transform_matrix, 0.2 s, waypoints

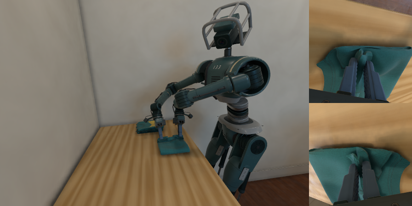R 438 -53 41, -5 48 -88, 0 -88 -48, 8. L 310 -57 42, 12 49 -87, 0 87 49, 13. Base. Camera 542 917 510, -8 -97 -23, -99 10 -7
right matrix: 0.999 -0.003 -0.052 0.438 0.022 -0.878 0.479 -0.053 -0.047 -0.479 -0.876 0.041; gripper: 0.008
left matrix: -0.992 -0.004 0.123 0.310 0.056 0.873 0.485 -0.057 -0.109 0.488 -0.866 0.042; gripper: 0.013
base: 0.000 0.000 0.000

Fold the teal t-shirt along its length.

right matrix: 0.999 -0.003 -0.053 0.438 0.021 -0.892 0.451 -0.053 -0.048 -0.451 -0.891 0.044; gripper: 0.028
left matrix: -0.992 0.000 0.126 0.311 0.061 0.876 0.479 -0.057 -0.111 0.483 -0.868 0.044; gripper: 0.028
